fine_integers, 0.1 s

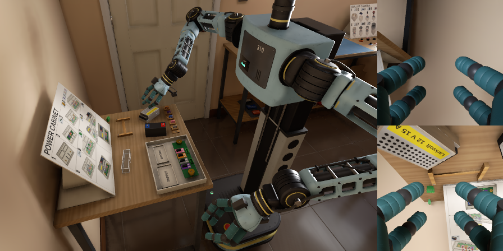R 472 -286 106, 71 -1 -71, 8 99 7, 31, tips 19 -24 131, 19 24 131, -19 24 131, -19 -24 131. L 423 410 152, 76 -13 -64, 17 99 0, 30, tips 19 23 131, 19 -23 131, -19 -24 131, -19 23 131. Base. Camera 582 660 733, -25 -73 -64, -95 31 2
47166,-28635,10554,1310,23535,417,3118,1896,-2388,13070,1857,2351,13115,-1857,2373,13121,-1857,-2360,13095,42305,41029,15169,1963,22589,-912,3023,1887,2322,13098,1857,-2320,13125,-1857,-2383,13076,-1857,2334,13103,0,0,0

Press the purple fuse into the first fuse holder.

47488,-29219,9531,48,23082,46,3169,1899,-2374,13067,1857,2421,13112,-1857,2367,13121,-1857,-2436,13105,42309,41049,15166,1976,22609,-894,3015,1886,2339,13103,1857,-2273,13116,-1857,-2411,13082,-1857,2298,13094,9,4,-3
